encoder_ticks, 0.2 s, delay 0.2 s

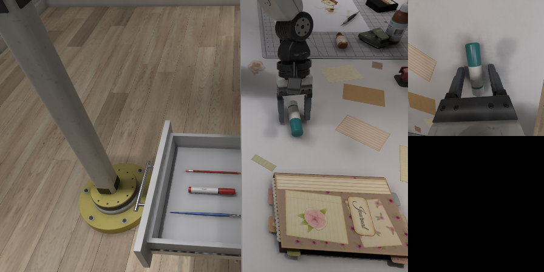R joints 11 79 64 137 -31 -63, 668 -177 269, 13 -39 -91, -99 0 -14, 44. Camera 522 -651 721, -9 66 -74, 100 8 -4
2173,2951,2778,3604,1690,1329,44

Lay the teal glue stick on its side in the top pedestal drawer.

2173,2951,2778,3604,1690,1329,0
